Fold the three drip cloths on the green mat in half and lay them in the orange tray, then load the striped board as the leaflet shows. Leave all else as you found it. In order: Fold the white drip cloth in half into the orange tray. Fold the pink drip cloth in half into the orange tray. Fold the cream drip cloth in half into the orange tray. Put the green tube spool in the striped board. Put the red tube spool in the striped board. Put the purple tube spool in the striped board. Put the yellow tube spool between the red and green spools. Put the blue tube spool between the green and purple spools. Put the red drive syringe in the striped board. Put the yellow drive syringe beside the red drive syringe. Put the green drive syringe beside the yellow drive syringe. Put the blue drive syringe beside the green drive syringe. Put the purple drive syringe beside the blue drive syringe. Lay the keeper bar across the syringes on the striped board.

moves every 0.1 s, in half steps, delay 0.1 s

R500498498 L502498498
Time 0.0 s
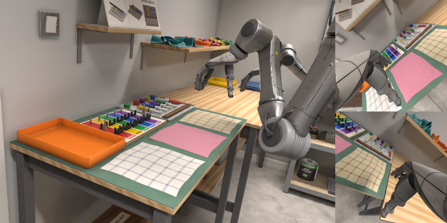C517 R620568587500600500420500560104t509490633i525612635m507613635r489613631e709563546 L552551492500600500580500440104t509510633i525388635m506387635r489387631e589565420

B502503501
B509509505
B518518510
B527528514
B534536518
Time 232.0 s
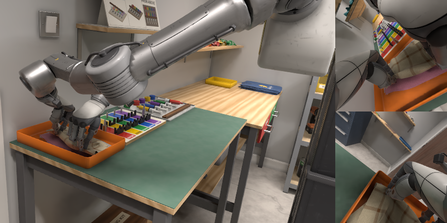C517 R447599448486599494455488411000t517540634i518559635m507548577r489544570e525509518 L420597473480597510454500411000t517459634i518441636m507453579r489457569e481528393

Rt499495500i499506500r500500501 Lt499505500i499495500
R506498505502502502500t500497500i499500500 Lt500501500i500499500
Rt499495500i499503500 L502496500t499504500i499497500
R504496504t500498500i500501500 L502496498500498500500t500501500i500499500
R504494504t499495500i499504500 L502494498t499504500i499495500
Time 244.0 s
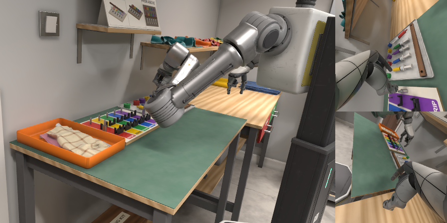C517 R605577617500600500408500461047t512508634i516594636m507547581r489543571e686467649 L500577566463593498505500400028t514480634i517418635m507453580r489457572e508565463

L467502525
L447506541
L436510549
L425516556
L423524560
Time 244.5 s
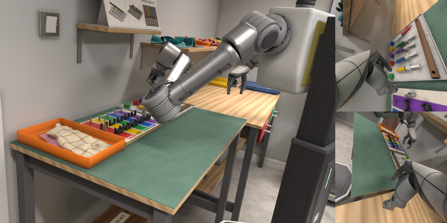C517 R605577617500600500408500461047t512508634i516594636m507547581r489543571e686468649 L491578574463593498505499400028t514480634i517418635m507453580r489456572e505562469

L423532560502500502500
L427536556
L434544547
L443552540
L456550531
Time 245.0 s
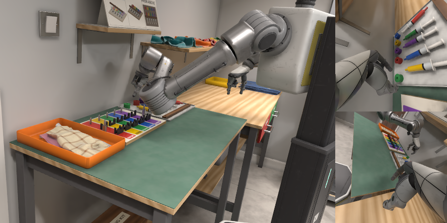C517 R605577617500600500408500461047t512508634i516594636m507547581r489543571e686467649 L472587589463593497505499400028t514480634i517418635m507453580r489456572e502560481

L470538521
L485520510
hold
hold
hold
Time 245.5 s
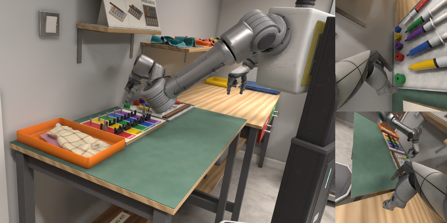C517 R605577617500600500408500461047t512508634i516594636m507547581r489543571e686467649 L465595594463593498505500400028t514480634i517418635m507453580r489456572e503560486

L500500498500498500500i500501500
L500500498500494500500
L498500500500488500500
L498502500500484500500
L498504500500480502500t500499500
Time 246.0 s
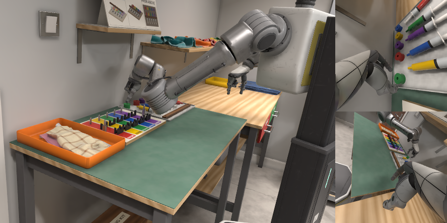C517 R605577617500600500408500461047t512508634i516594636m507547581r489543571e686468649 L464595594463593496509500400028t514480634i517419635m507453580r489456572e504561487

L498506500502476502500
L498508502502476502500t500498500i500501500
L498510500500476500500t500493499i500507499m500500499r500500498
L500510500500478500500t500501500i499500500m499500500r500500499
L500510498t500501500i500499500m500500501r500500501
